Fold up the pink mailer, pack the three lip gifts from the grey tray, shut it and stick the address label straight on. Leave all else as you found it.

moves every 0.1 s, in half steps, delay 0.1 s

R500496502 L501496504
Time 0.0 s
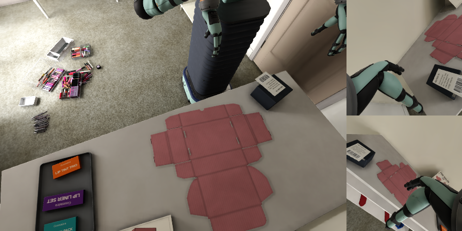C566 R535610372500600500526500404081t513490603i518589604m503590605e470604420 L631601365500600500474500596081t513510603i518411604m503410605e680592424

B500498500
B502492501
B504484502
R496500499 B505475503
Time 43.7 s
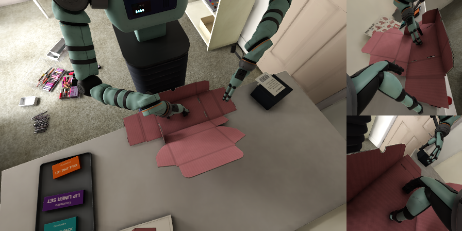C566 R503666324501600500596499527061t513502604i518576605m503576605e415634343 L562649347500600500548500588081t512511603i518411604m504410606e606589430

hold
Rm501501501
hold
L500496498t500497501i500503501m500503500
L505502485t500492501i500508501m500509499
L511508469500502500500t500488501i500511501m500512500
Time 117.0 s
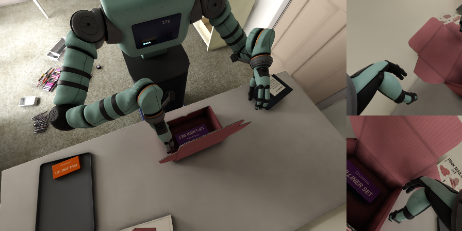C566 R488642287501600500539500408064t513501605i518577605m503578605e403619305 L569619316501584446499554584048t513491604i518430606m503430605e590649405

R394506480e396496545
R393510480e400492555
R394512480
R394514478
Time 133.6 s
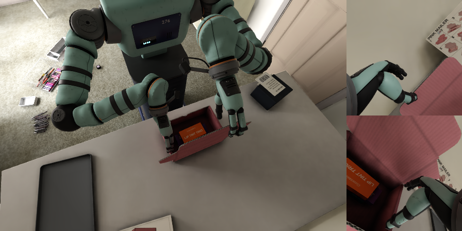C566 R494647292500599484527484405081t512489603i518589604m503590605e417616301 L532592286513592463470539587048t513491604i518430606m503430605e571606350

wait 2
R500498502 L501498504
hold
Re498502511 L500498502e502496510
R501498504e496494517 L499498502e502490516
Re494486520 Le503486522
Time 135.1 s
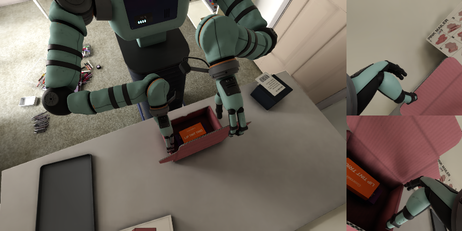C566 R494647292499599484527485405081t512489603i518589604m503590605e414604311 L532592286513592463470539587048t513491604i518430606m503430605e573595362

R500496502e500482510 Le501482512
R500496502e501486506 L500496502
R500494502e501492504
Re502498501
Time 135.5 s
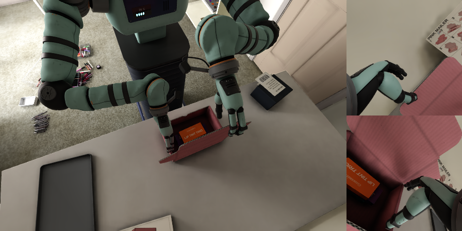C566 R494647292499599484527485405081t512489603i518589604m503590605e414601313 L532592286513592463470539587048t513491604i518430606m503430605e573592364

hold
hold
hold
Re499514506
Re498552527
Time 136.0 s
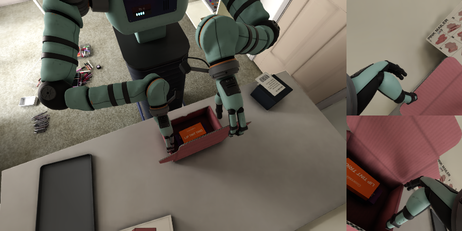C566 R494646292500599484527484405081t512489603i518589604m503590605e414602313 L532592286513592463470539587048t513491604i518430606m503430605e573592364

Re501584547
R499498502498500500500e508592558
Re516588566
Re525582570
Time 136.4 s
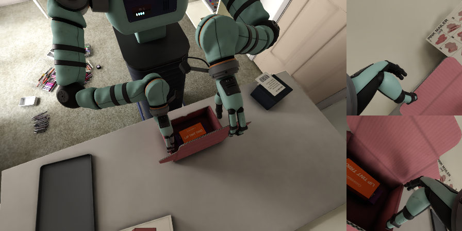C566 R494646292500599484527485405081t512489603i518589604m503590605e415621325 L532592286513592463470539587048t513491604i518430606m503430605e573592364

Re531572571
Re524546550
hold
hold
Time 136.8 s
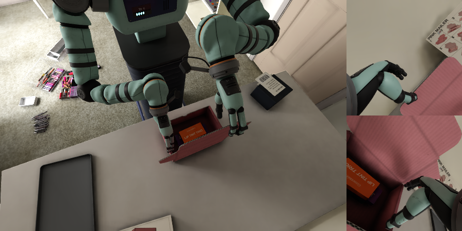C566 R494647292500599484527484405081t512489603i518589604m503590605e419631336 L532592286513592463470539587048t513491604i518430606m503430605e573592364

R499504502 L494498510496500499500t500498500i500501500m500501500
R499510502 L492496516494502499500t500497500
R499514502 L495496514496502499500t500492500i500504500m500502500
R500516502 Lt500498500i500501500m500501500
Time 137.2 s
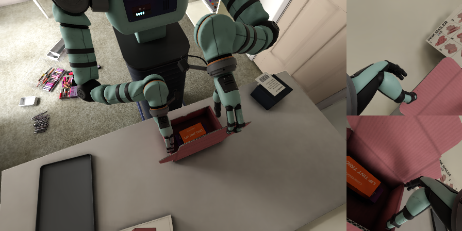C566 R494649292499599483527484405081t512489603i518589604m503590605e418632336 L531592288513591461471542586044t513488604i518431606m503431605e574594365

R500516502 Lt500501500i500501500m500501500
R500514502500502500500 L499496502
hold
R499502502
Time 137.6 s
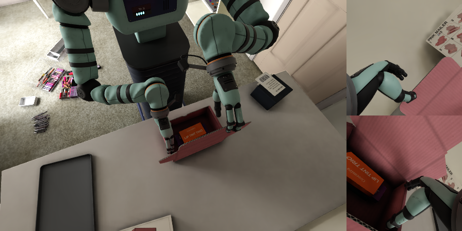C566 R494652292499599483526484405081t512489603i518590604m503590605e418632337 L531592288513591460471542586043t513488604i518432606m503432605e574594365

Rm501499500
hold
Ri499498500
Ri499498500
Ri498497501m501498500
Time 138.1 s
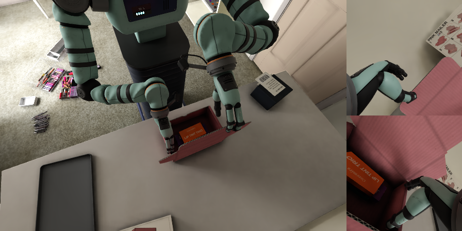C566 R494652292499598483526483405081t512489603i519591604m503590605e417632337 L531592288513591461471542586044t513488604i518432606m503432605e574594365

L500496500
hold
hold
Ri498496501
